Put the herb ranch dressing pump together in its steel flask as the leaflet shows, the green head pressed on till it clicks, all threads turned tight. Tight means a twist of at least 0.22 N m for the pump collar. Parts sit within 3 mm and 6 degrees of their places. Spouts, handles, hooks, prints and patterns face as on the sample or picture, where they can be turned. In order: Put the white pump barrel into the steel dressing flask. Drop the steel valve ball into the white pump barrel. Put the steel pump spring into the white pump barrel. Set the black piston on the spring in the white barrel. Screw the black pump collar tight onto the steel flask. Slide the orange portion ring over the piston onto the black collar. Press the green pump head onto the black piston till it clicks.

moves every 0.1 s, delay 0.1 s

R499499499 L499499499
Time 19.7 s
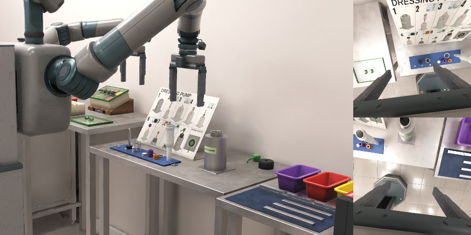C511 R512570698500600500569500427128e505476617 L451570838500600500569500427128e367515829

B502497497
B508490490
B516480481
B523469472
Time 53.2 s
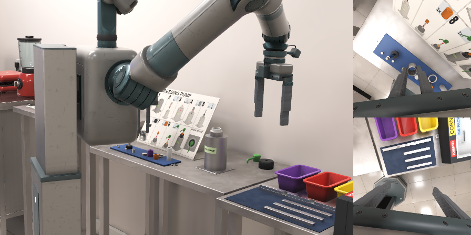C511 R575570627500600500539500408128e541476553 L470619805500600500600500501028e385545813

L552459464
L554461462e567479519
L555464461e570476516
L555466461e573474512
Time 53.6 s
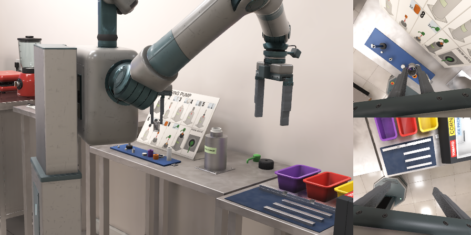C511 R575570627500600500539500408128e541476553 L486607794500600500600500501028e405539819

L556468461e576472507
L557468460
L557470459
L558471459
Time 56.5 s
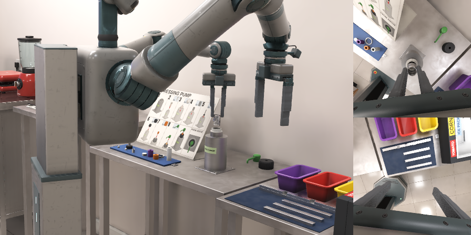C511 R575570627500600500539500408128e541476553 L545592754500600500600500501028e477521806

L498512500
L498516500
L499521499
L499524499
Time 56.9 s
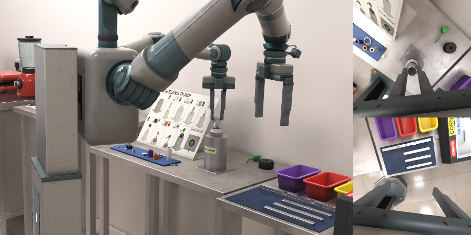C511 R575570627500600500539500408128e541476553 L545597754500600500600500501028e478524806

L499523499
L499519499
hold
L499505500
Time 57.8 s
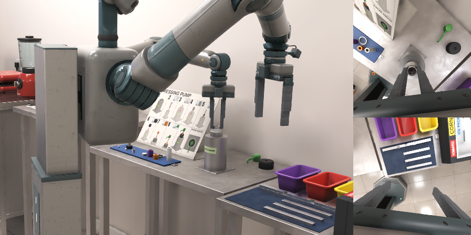C511 R575570627500600500539500408128e541476553 L545604754500600500600500501028e478528807

hold
hold
L499498500
L499494500e500493499
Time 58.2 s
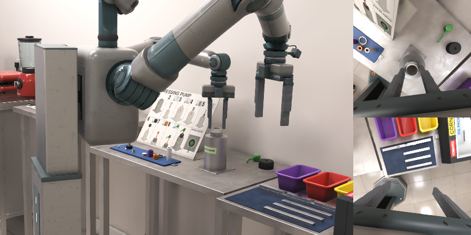C511 R575570627500600500539500408128e541476553 L545604754500600500600500501045e478528807

L497489500e499492499
L490486505
L481486511
L467487522
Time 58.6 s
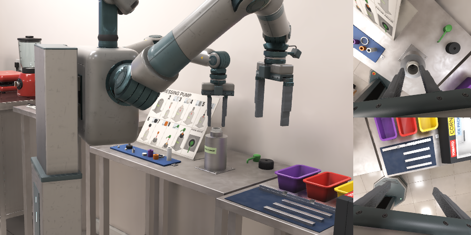C511 R575570627500600500539500408128e541476553 L543600755500600500600500501045e476525807

L454490531
L444492538
L438493541e429503524
L436495542
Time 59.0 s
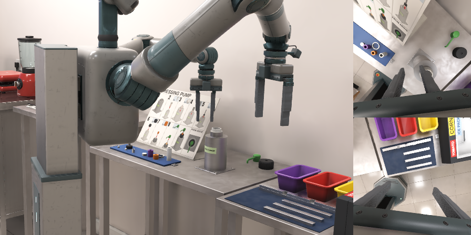C511 R575570627500600500539500408128e541476553 L528598765501600500600499501045e458526815

L435496542
L435498542
L436499542
L435501542
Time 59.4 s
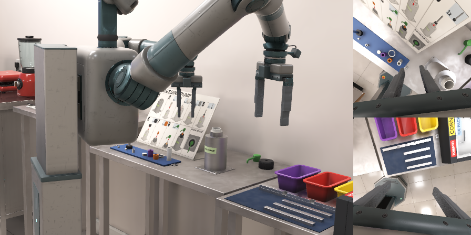C511 R575570627500600500539500408128e541476553 L509597779501600500600499501045e434530820

L435502542
L435503542
L436504542
L436505542
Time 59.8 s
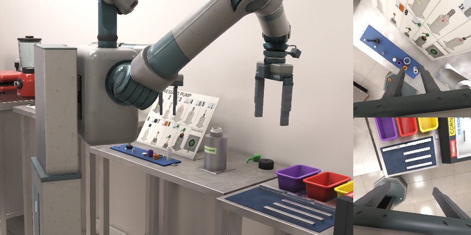C511 R575570627500600500539500408128e541476553 L489598792501600499600499501045e408537819

L436507542
L436510541
L436513541e434523473
L437518540e440523472
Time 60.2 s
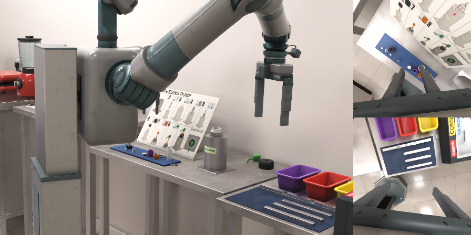C511 R575570627500600500539500408128e541476553 L470601806500600499600500501045e385544813

L440523539e446522471
L448531533e454520473
L459535526
L474533515
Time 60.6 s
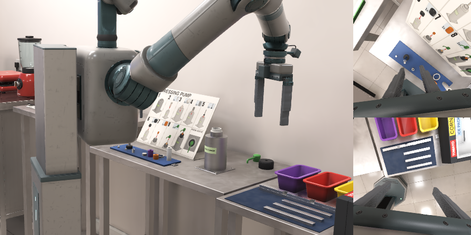C511 R575570627500600500539500408128e541476553 L453610817500600499600500501045e370550804

L486527508
L494517502
hold
hold
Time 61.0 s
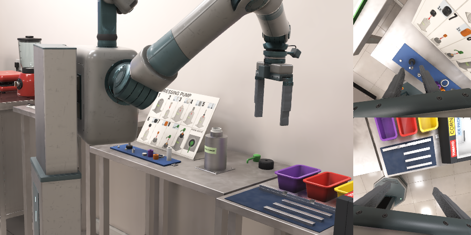C511 R575570627500600500539500408128e541476553 L450617819500600500600500501045e367551802

hold
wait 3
L501498498
hold
hold
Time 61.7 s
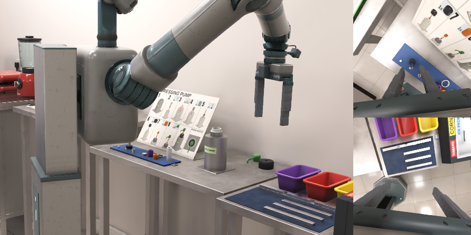C511 R575570627500600500539500408128e541476553 L450617819500600500600500501045e367551802

hold
hold
L499503499500500500489
L499507499
L499514499
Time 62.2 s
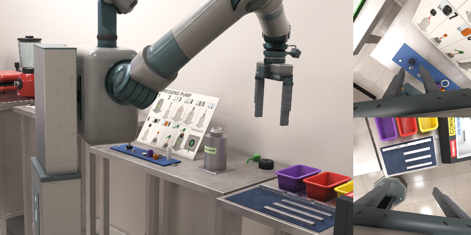C511 R575570627500600500539500408128e541476553 L450617819500600500600500501034e367551802

L499520499
L499524499
L499525498e502503501
L499521499e501501501
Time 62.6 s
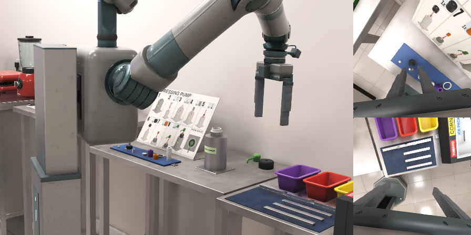C511 R575570627500600500539500408128e541476553 L450624819500600500600500501034e367551803

L500517499e501502501
hold
L500505499
hold
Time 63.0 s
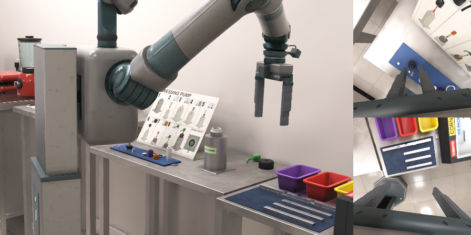C511 R575570627500600500539500408128e541476553 L450629819500600500600500501034e367551803

hold
hold
hold
L499499499500500500466
hold
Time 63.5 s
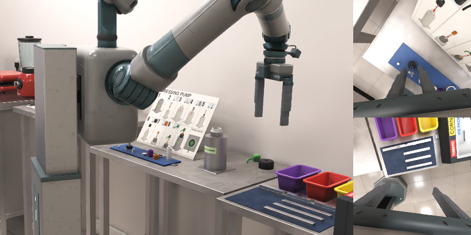C511 R575570627500600500539500408128e541476553 L450629819500600500600500501034e367551803

hold
hold
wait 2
L500495499
L500490499
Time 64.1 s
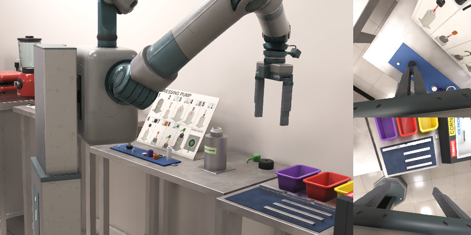C511 R575570627500600500539500408128e541476553 L450629819500600500600500501009e367551803

L503480497
L508469493
L519460485
L531456477
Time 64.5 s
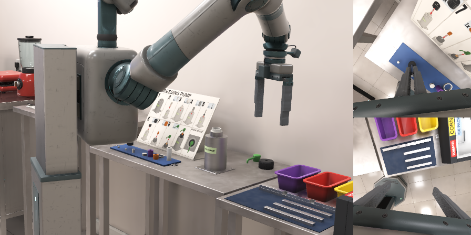C511 R575570627500600500539500408128e541476553 L452622818500600500600500501009e368550803

L542456469
L549459465
L553462462
L555465460
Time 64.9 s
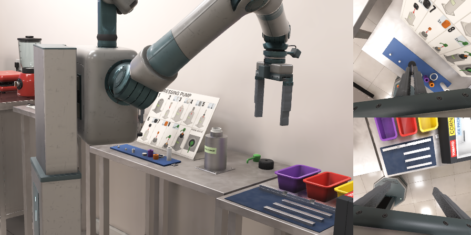C511 R575570627500600500539500408128e541476553 L466609808500600500600500501009e381546811

L556467460
L557470459
L557471459500500499500e573472517
L558473458e575469513
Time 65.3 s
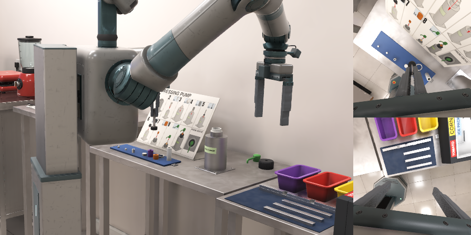C511 R575570627500600500539500408128e541476553 L484600796499600500600501501009e402539818

L558473458
L558474458
L558475458
L559477458
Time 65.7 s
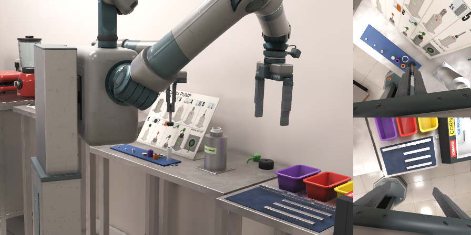C511 R575570627500600500539500408128e541476553 L502592783500600500600500501009e425529820

L559478458e577472490
L560479457e575473486
L560480457e575474481
L560482457
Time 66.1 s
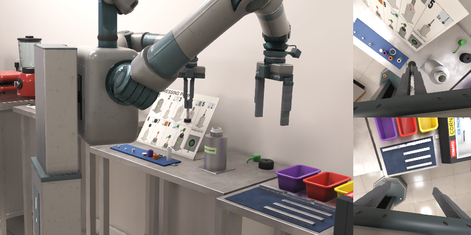C511 R575570627500600500539500408128e541476553 L520586770499600500600501501009e449520816

L559484458
L557487459
L549492464
L539499472
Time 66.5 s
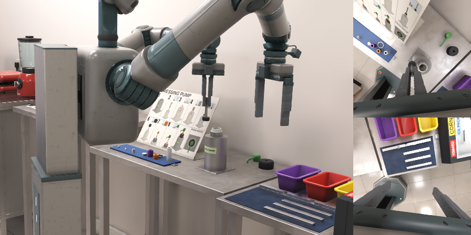C511 R575570627500600500539500408128e541476553 L538581758499600500600501501009e470515808

L525506481
L513512490e517503492
L505512496
hold
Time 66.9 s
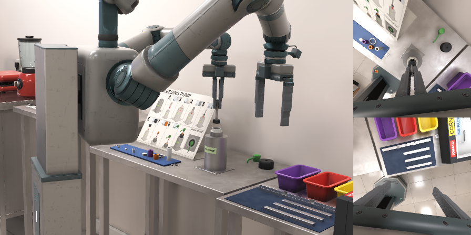C511 R575570627500600500539500408128e541476553 L545584753500600500600500501009e477516805

hold
hold
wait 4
L498500501
hold
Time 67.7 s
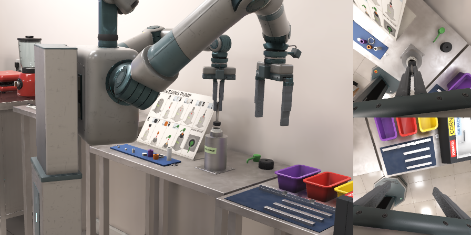C511 R575570627500600500539500408128e541476553 L545585753500600500600500501009e477516805

hold
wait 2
L499504500
L498509501
L498514501
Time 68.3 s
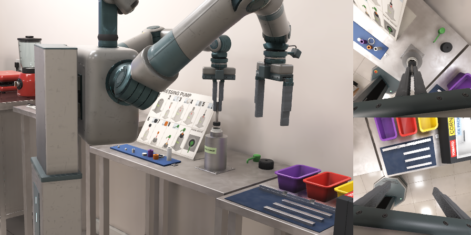C511 R575570627500600500539500408128e541476553 L545586753500600500600500501009e477517805

L499517500
L499521499
L499523499
L499524499
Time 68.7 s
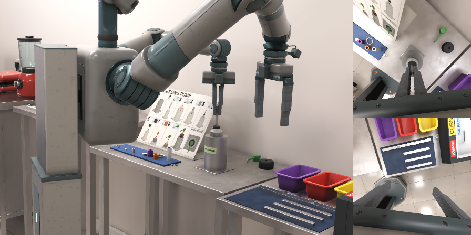C511 R575570627500600500539500408128e541476553 L545591754500600500600500501009e477520806

L499523499
L499520500
L499516500
L499512499
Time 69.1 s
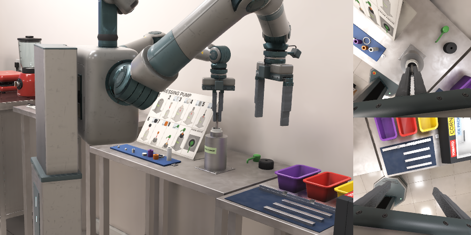C511 R575570627500600500539500408128e541476553 L545597754500600500600500501009e478523806

L498510499
L499508499
L499505500
L499502500
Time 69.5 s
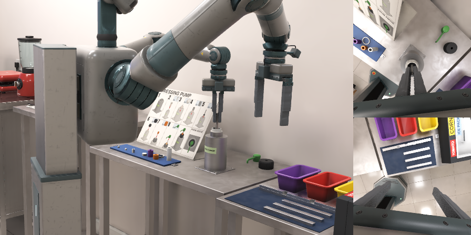C511 R575570627500600500539500408128e541476553 L545597754500600500600500501009e478523806

L498500500
hold
hold
hold
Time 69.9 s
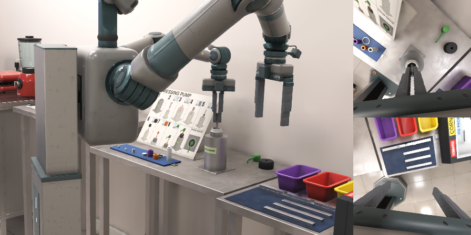C511 R575570627500600500539500408128e541476553 L545597754500600500600500501009e478523806

L498500499500500500540
L499500499500500500540
L499499499500500500540
L499499500500500500535
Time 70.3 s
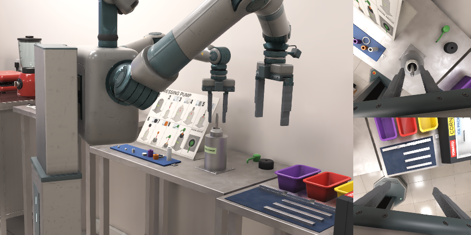C511 R575570627500600500539500408128e541476553 L545597753500600500600500501064e478523806

hold
L499499500
L499496500
L499490500e501494498
L499478499e499486497
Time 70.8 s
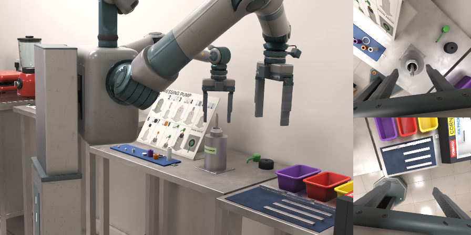C511 R575570627500600500539500408128e541476553 L545597754500600500600500501084e478522806

L499463499
L502452500500496500500
L508448501500488500500
L519458503500480500500
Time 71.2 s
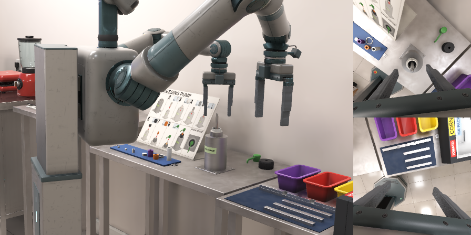C511 R575570627500600500539500408128e541476553 L545586753500600500600500503084e477516804

L534475505500473500500
L547497506500469500500
L556517508500465500500e540505476
L560532508500462500500
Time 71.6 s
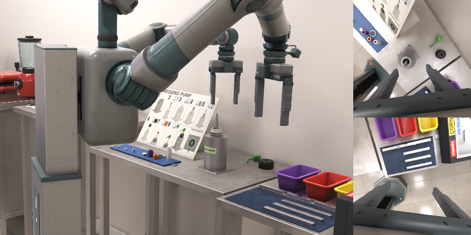C511 R575570627500600500539500408128e541476553 L555579755500600500595501530084e485513799

L560542508501461499500
L558548508501460499500
L555553508501460499500
L552557508501459499500
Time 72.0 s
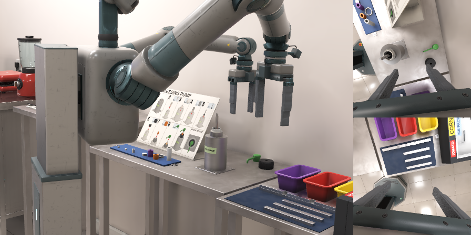C511 R575570627500600500539500408128e541476553 L574592757499600500575501566084e498520790

L550560508501459498500
L546563507501459498500
L542565507501460498500
L535566506501464499500
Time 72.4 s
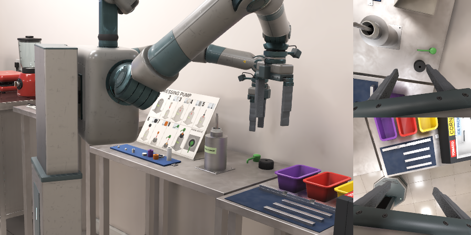C511 R575570627500600500539500408128e541476553 L590610759499600500540501592084e510531781

L527564505501472499500
L518556503501481499500
L510543502
L504528501
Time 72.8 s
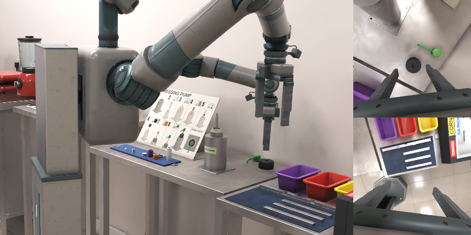C511 R575570627500600500539500408128e541476553 L598629760499600500511500599084e516544772

L500515501
hold
L498502501500500499500
hold
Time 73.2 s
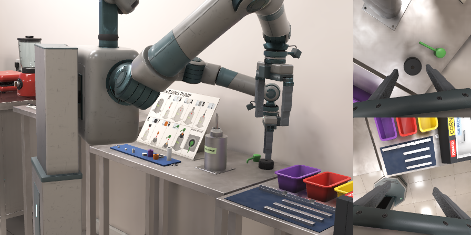C511 R575570627500600500539500408128e541476553 L599634760500600500509500600084e517546772

hold
hold
L498504500
L498510501
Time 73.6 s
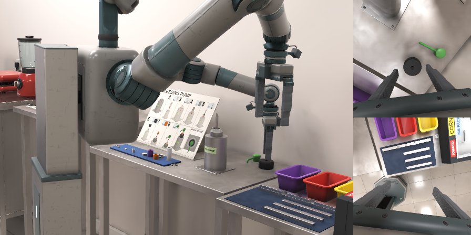C511 R575570627500600500539500408128e541476553 L599634760500600500509500600084e517546772

L498518501
L498524501
L498524501
L498521501
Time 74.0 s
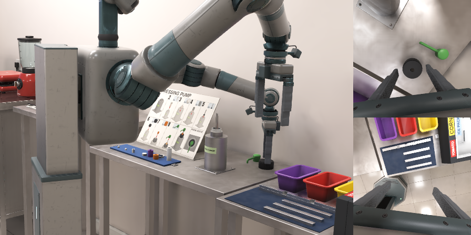C511 R575570627500600500539500408128e541476553 L599641761500600500509500600084e517550771

L498513500
L498507500
hold
hold
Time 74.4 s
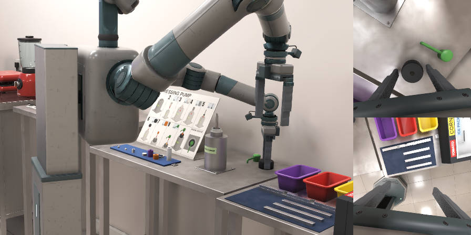C511 R575570627500600500539500408128e541476553 L599644761500600500509500600084e517552771

hold
L499499500500500500460
L499499500500500500460
L498499500500500500460
L498499500500500500490
